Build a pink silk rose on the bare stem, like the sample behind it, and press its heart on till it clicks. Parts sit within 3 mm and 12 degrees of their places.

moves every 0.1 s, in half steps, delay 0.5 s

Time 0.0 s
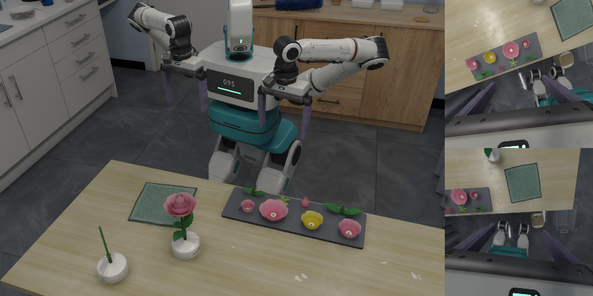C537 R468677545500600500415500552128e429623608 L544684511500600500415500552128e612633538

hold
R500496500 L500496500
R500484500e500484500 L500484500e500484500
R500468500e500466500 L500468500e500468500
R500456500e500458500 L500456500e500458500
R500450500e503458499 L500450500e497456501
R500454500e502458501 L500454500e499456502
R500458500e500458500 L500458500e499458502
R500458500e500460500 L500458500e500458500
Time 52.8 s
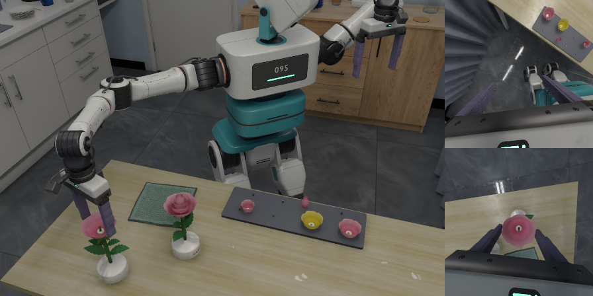C537 R414705437500600500420500560091e421646511 L621656551500600500406500465128e652607617

hold
hold
hold
hold
R502474501
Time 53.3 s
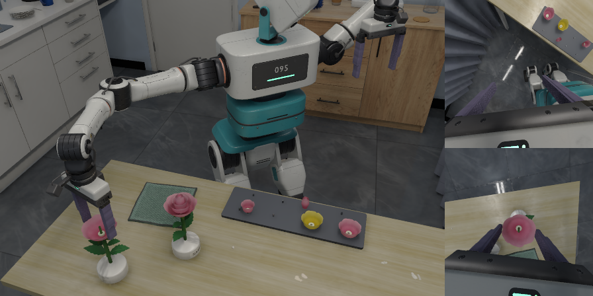C537 R414706436500600500420500560091e421646511 L621656551500600500406500465128e652607617

R510448497
R542448487500504500500
R576466477500506500500
R595486474502506501500
R601502474500506500477
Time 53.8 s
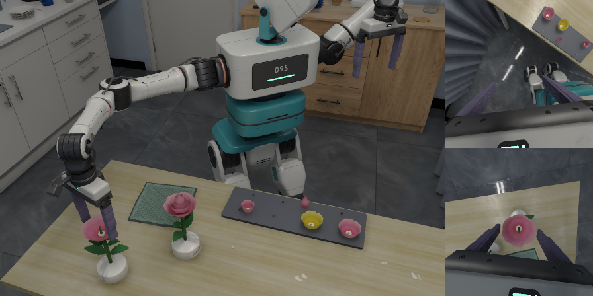C537 R414705437500600500420500560101e421645511 L621656551500600500406500465128e652607617

R602510477500508500500
R603514481501508498500
R604516484501506498500
R602518488498506499500e532492474
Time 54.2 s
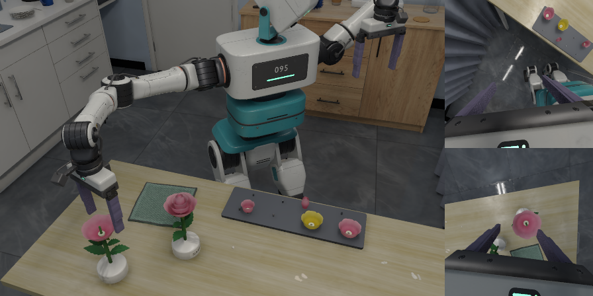C537 R426696433500600500422500562101e426641506 L621656551500600500406500465128e652607617

R601520489498506499500e537488474
R603520492501506498500
R602522494501506498500
R601522496498506499500
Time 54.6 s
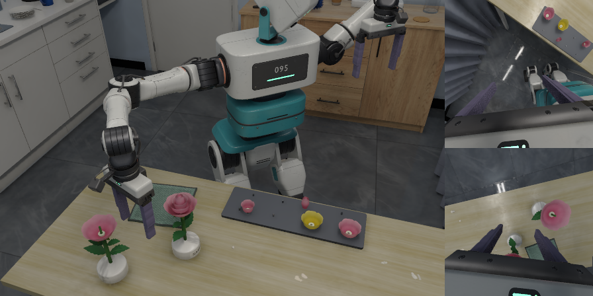C537 R448698428500600500425500567078e433640500 L621656551500600500406500465128e652607617

R601524502498508499500
R602524505501508498500
R603524507501506498500
R602526509500506500500
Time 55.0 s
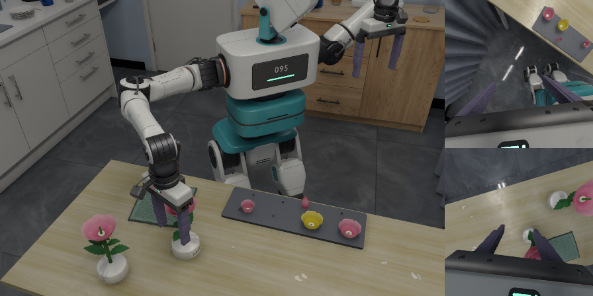C537 R471703426500600500429500570078e442639494 L621656551500600500406500465128e652607617

R600526515498506499500e553502481
R599526517498506499500e556500484
R598528520500506500500e560502485
R597528522501506498500
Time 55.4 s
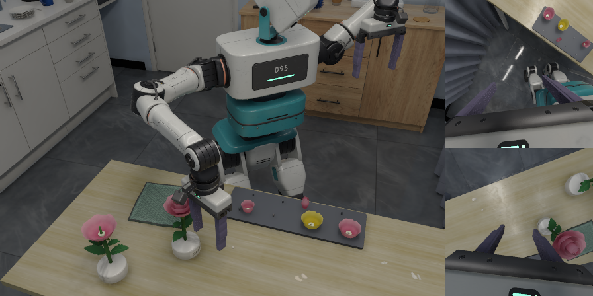C537 R494708426500600500433500574078e453639488 L621656551500600500406500465128e652607617

R598526525501508498500
R596528528500508500500
R596528530498506499500
R594526534498506499500
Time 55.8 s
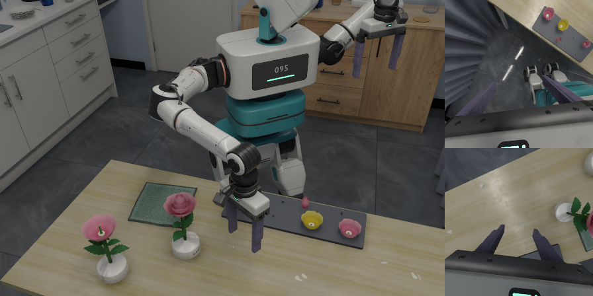C537 R516714430500600500436500577078e467640484 L621656551500600500406500465128e652606617

R594526538501506498500
R594526540501506498500
R591526541498506499500
R590526543498506499500
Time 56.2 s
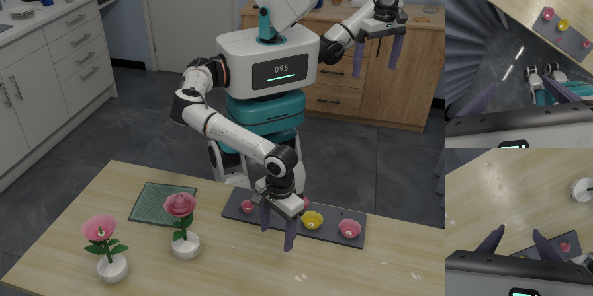C537 R537720435499600500441499581078e481643482 L621656551500600500406500465128e652606617

R589526547500506500500e576512520
R588526549500508500500
R586522550499508497500
R581520550499506497500
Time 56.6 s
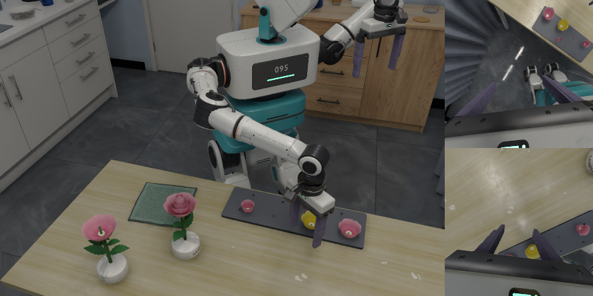C537 R558726444500600500445500583078e497646483 L621656551500600500406500465128e652606617

R563516541500504500500
R546512531500502500500
R530506521
R521504513501502498500
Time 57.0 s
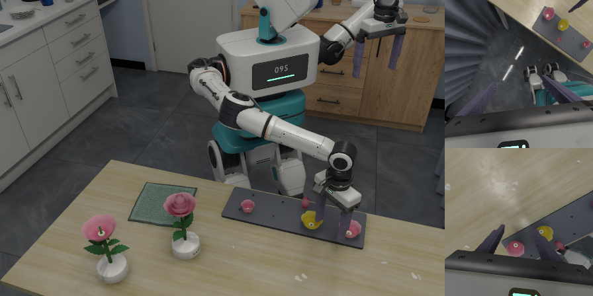C537 R578732454499600500450500586078e514650488 L621656551500600500406500465128e652607617

R510502506
hold
hold
hold
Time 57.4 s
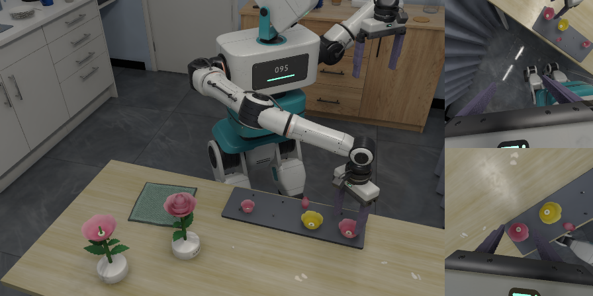C537 R591735463500600500452500588078e524653493 L621656551500600500406500465128e652607617

hold
hold
hold
R501516498
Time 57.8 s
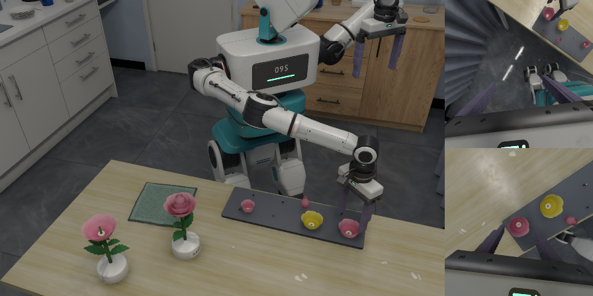C537 R592735464500600500453500588078e525654494 L621656551500600500406500465128e652607617

R501534498499500502500
R500538500
R500530500
R500516500
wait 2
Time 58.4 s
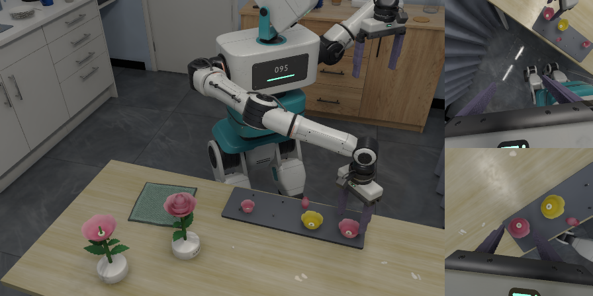C537 R592739464500600500453500588078e526656494 L621656551500600500406500465128e652607617

R500500500498500499482
hold
hold
hold
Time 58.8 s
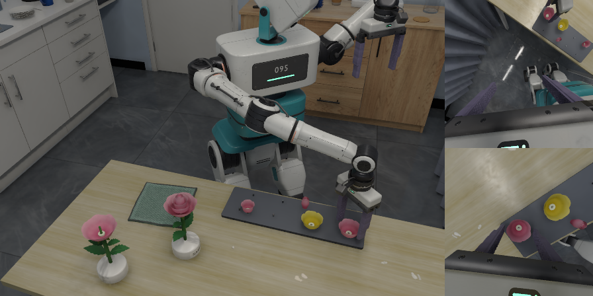C537 R592743464500600500453500588078e526659495 L621656551500600500406500465128e652607617

hold
hold
R500500500
R500500500500500500494
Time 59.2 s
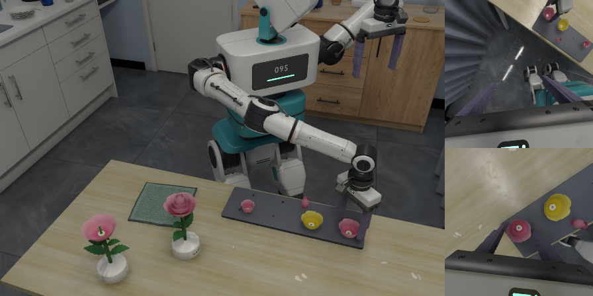C537 R592743464500600499453501588078e526658494 L621656551500600500406500465128e652607617

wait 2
R500480500502500501500
R496458500503498499500
R482438497
R464426494500496500500
R445422491502494501500
R430426491502494501500
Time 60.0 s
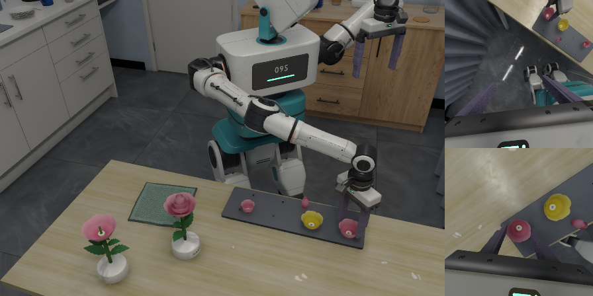C537 R592742464500600500453500588066e526657494 L621656551500600500406500465128e652607617

R420432489502494501500
R415436487502494501500e416448483
R411442485501494503500
R406448486501494503500
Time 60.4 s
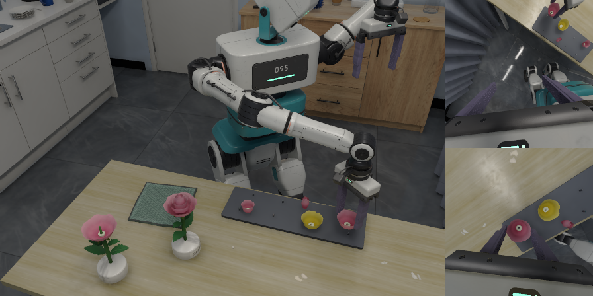C537 R587728463500600500450501587066e515647489 L621656551500600500406500465128e652607617

R405452485502494501500
R405452485502494501500
R405456485501494503500
R403460484501494503500
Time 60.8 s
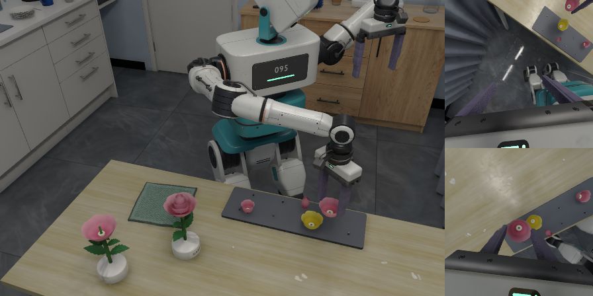C537 R569713460501600500446501584066e496635485 L621656551500600500406500465128e652607617

R401462483500494500500
R401464483500494500500
R401466483501494503500e427492524
R401468483501494503500e431494526
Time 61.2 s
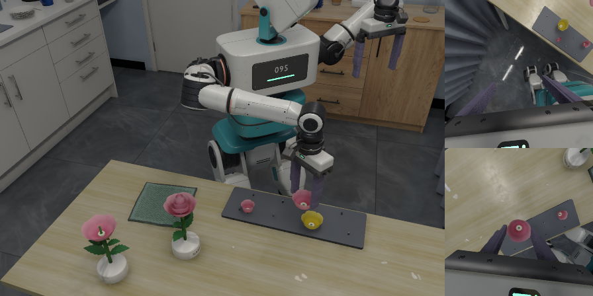C537 R548702457501600500442500582066e476630485 L621656551500600500406500465128e652607617

R398470485499494502500e430502528
R396474484499494502500e434506529
R396478484502494501500e440510530
R399478483502494501500e447510528
